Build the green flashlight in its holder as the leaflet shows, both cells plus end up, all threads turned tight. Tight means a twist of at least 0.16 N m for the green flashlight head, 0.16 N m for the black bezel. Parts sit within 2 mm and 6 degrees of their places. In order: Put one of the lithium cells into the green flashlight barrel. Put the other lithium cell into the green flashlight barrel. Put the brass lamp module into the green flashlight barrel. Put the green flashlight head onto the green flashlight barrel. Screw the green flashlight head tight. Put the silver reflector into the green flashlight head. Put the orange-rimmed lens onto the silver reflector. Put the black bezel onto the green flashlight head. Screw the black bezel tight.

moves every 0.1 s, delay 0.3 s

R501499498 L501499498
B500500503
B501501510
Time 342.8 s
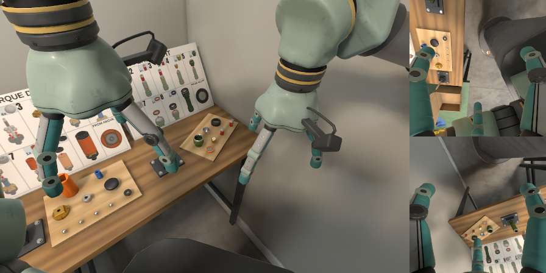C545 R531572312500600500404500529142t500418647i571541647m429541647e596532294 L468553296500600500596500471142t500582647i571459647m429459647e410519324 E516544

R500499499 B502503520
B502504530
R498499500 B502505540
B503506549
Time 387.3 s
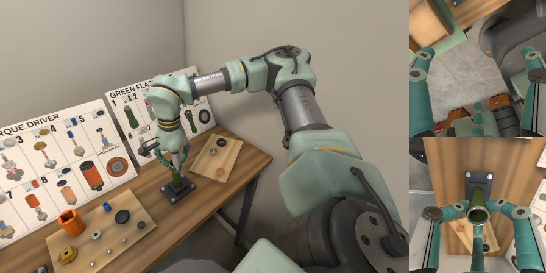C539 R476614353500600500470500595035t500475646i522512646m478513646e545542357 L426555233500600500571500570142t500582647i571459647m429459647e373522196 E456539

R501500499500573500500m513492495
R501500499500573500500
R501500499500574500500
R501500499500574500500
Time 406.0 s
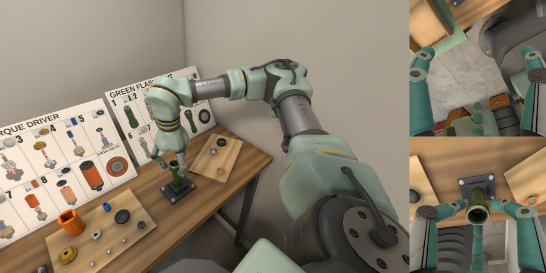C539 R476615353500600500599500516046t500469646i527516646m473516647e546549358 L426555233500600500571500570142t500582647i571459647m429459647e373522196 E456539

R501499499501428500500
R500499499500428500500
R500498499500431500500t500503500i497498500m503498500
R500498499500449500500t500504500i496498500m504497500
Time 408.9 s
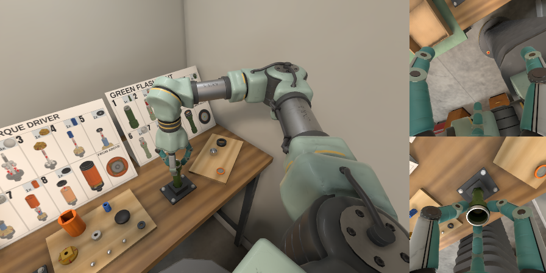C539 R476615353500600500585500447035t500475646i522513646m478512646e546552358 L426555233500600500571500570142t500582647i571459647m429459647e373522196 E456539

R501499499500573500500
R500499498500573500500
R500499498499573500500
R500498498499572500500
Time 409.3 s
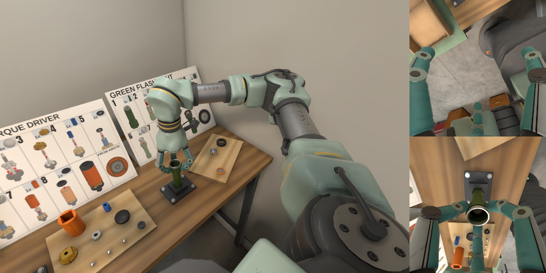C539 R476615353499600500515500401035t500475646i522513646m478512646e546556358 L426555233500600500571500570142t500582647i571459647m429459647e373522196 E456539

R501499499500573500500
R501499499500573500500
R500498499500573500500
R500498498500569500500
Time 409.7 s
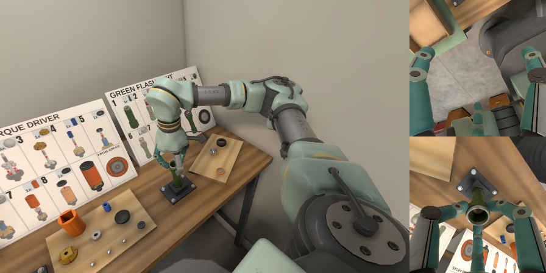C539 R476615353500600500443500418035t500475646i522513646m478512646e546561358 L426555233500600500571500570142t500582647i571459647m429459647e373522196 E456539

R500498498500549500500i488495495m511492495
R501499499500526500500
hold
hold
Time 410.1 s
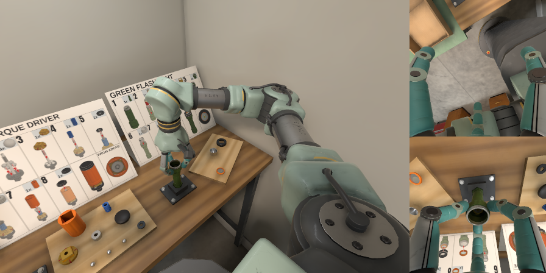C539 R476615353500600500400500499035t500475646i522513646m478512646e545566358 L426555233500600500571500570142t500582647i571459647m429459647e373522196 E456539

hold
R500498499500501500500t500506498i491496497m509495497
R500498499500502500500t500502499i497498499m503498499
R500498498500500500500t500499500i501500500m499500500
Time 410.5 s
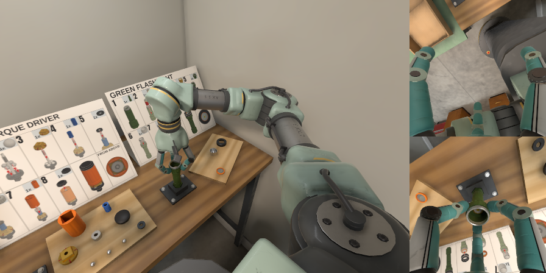C539 R476615353500600500402500522035t500475646i522513646m478512646e545567358 L426555233500600500571500570142t500582647i571459647m429459647e373522196 E456539

R500499498500493500500t500498500i502501500m498501500
R501499498500473500500t500497500i503502500m497501500
R501499499500452500500m498501500
R501498499500436500500t500498500i501501500
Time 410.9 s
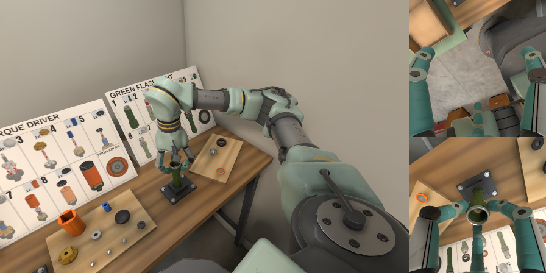C539 R476615353500600500403500523038t500473646i523514646m476513647e545567358 L426555233500600500571500570142t500582647i571459647m429459647e373522196 E456539

R500498499500430500500
R500498499500429500500t500499500i501500500m499502500
R500499499500429500500t500499500
R501499499500429500500i502500500
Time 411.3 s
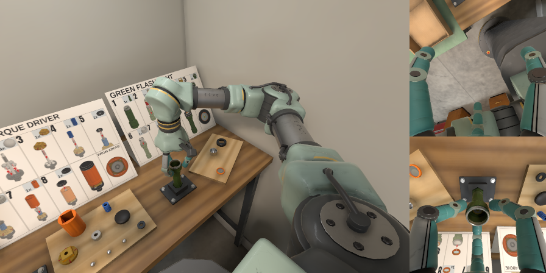C539 R476615353500600500405500468043t500471646i525515646m474514647e545564358 L426555233500600500571500570142t500582647i571459647m429459647e373522196 E456539

R501499499500428500500t500499501m499501500
R501498499500428500500e499484500 Le500501500
R500498499500428500500
R500498499500428501500
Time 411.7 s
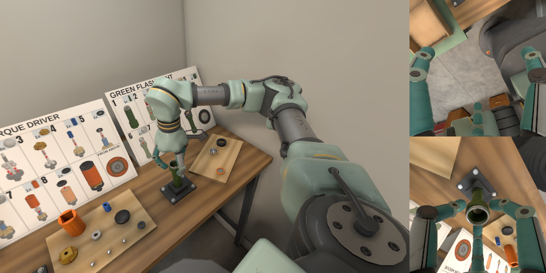C539 R476615353500600500461500408045t500470646i526515646m473515647e546560358 L426555233500600500571500570142t500582647i571459647m429459647e373522196 E456539

R500499499500428501500
R501499498500428500500
R501498499501429500500
R501498498501429500500
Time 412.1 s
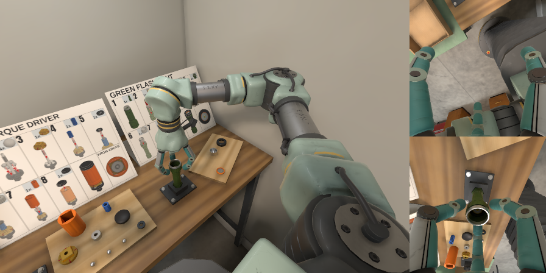C539 R476615353500600500534500406047t500469647i527515646m473516647e546554358 L426555233500600500571500570142t500582647i571459647m429459647e373522196 E456539

R500498499500428500500
R500499499500428500500
R500499499500428500500
R501499499500429500500
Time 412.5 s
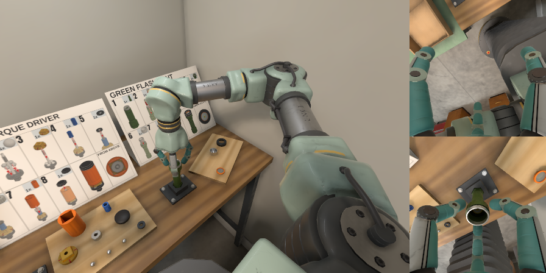C539 R476615353500600500596500473047t500469647i527515646m473516647e546551358 L426555233500600500571500570142t500582647i571459647m429459647e373522196 E456539

R501498499500428500500
R501498499500428500500
R500498499500428500500
R500499499500429500500
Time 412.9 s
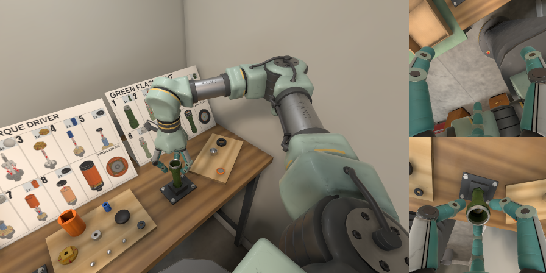C539 R476615353500600500584500555047t500469647i527515646m473516647e546547358 L426555233500600500571500570142t500582647i571459647m429459647e373522196 E456539

R500499499500432500500t500505500i497499501m504498500e496489499
R501499499500449500500t500506500m505497500
R501498499500469500500t500506500i496498501
Rt500506500i495497500m505497500
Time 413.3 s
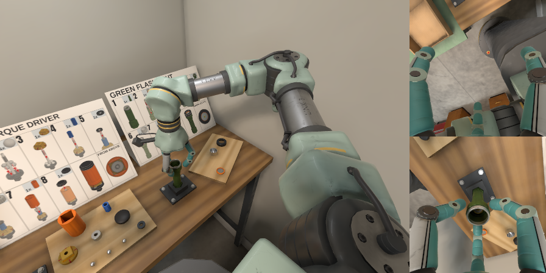C539 R476615353500600500514500599046t500469647i527515646m473516647e545544358 L426555233500600500571500570142t500582647i571459647m429459647e373522196 E456539

R500499499500495500500t500501500i495497500m501500500
R500499499t500504498i496497498m504498498
Rt500507497i492495496m509495496
Rt500511496i489493495m513493495
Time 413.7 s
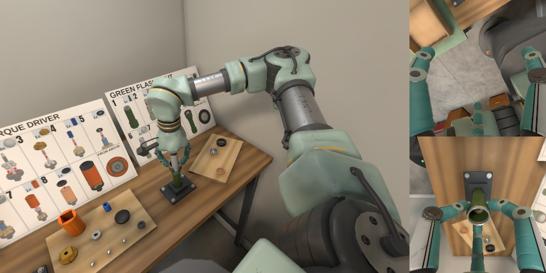C539 R476615353500600500477500597037t500475648i524514648m476513647e545542357 L426555233500600500571500570142t500582647i571459647m429459647e373522196 E456539

Rt500508497i491495496m510495496
R501498499500513500500t500509497i490494496m511494496
R501498499500536500500
R501498499500557500500i489494495
R500498499500569500500t500509496m510493495
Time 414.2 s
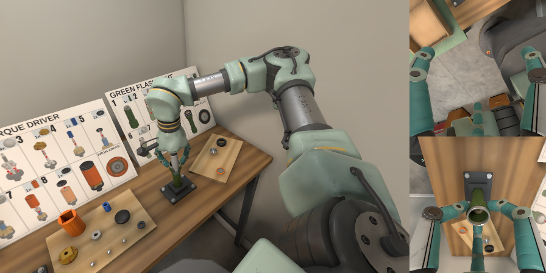C539 R476615353500600500477500597035t500475647i523513647m478513646e545542357 L426555233500600500571500570142t500582647i571459647m429459647e373522196 E456539

R500498499500572500500t500510496i488494495m511492495
R500498499501573500500t500511495i487493494m513491494
R501498499501573500500t500512495i485492493m514491493
R501498498500573500500t500513495m515490493
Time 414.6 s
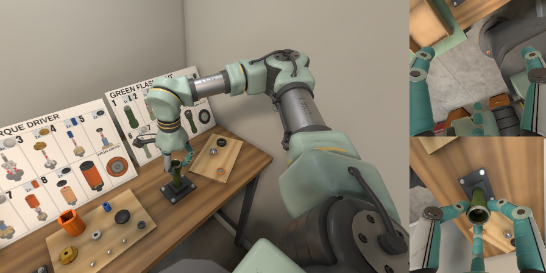C539 R476615353500600499519500598035t500475647i523513647m478513647e545544358 L426555233500600500571500570142t500582647i571459647m429459647e373522196 E456539

R501498499500573500500
R501498499500573500500i485491493
R500498499500573500500e498508501
R501498498500573500500
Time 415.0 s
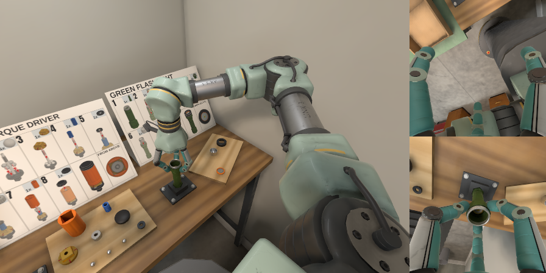C539 R476615353500600500587500549035t500476646i523513646m478513646e546548358 L426555233500600500571500570142t500582647i571459647m429459647e373522196 E456539

R500498498500573500500
R501499498500573500500
R500498499500573500500
R501498499500573500500
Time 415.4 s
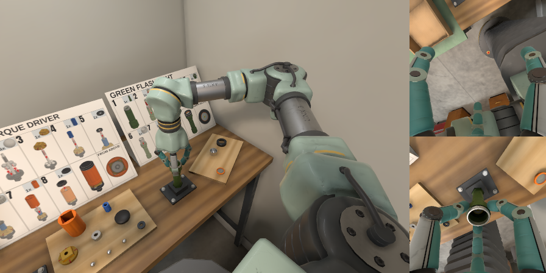C539 R476615353500600500590500456035t500476646i523513646m478513646e546551358 L426555233500600500571500570142t500582647i571459647m429459647e373522196 E456539

R500498499500573500500
R500498498500573500500
R500499498500573500500
R500499498500573500500
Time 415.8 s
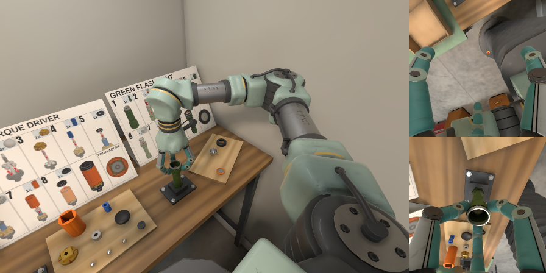C539 R476615353500600500525500403035t500476646i523513646m478513646e546556358 L426555233500600500571500570142t500582647i571459647m429459647e373522196 E456539

R501498498500573500500
R501498498499573500500
R500498499499573500500
R500499499500573500500i484493493m514489493
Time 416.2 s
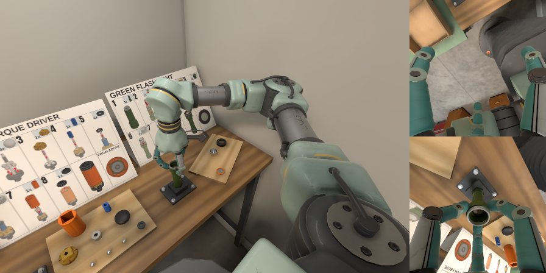C539 R476616353500600500443500418035t500476646i523513646m478513646e546560358 L426555233500600500571500570142t500582647i571459647m429459647e373522196 E456539

R500499498500560500500i482495493m512487493e497508500
R500498498500538500500i480498493m510486494
Ri479502493m511484493
R500498499i479504494m510482493
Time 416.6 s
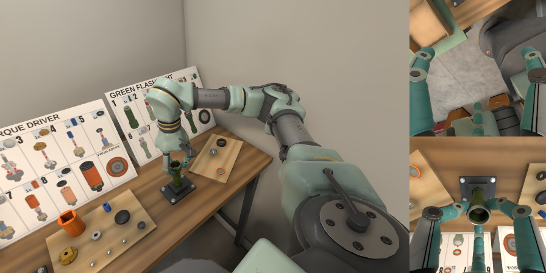C539 R476616353500600500401500490035t500475647i526510647m481515646e546565358 L426555233500600500571500570142t500582647i571459647m429459647e373522195 E456539

hold
hold
R500498499500502500500t500509496i488497496m510490495
R500498499500504500500t500503499i495500499m503495499
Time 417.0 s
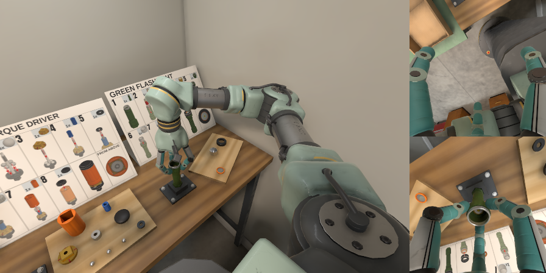C539 R476615353500600500402500522034t500476647i524509646m480516646e545565358 L426554233500600500571500570142t500582647i571459647m429459647e373521196 E456539

Rt500499500i501500500m500501500
Rt500498500i501501500m498501500
Rt500497500i502502500m497502500
Rt500497500i503502500m496502500
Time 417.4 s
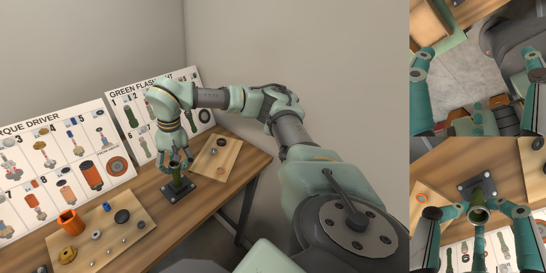C539 R476615353500600500403500524036t500475647i525510647m480516646e545565358 L426554233500600500571500570142t500582647i571459647m429459647e373521196 E456539

Rt500495500i503504500m495500500
Ri501504500m496499500
Rt500498500m497498500
hold
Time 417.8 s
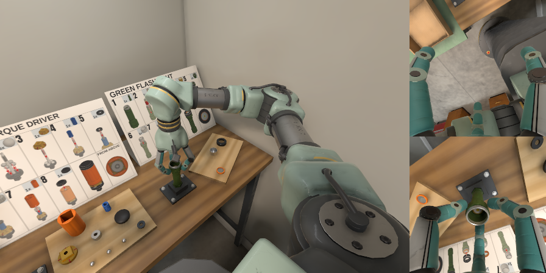C539 R476615353500600500403500525043t500471647i527512647m476518647e545565358 L426554233500600500571500570142t500582647i571459647m429459647e373521196 E456539

R501499499
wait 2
R501494499500499500500
R501486499500497500500
R502475500500496500500
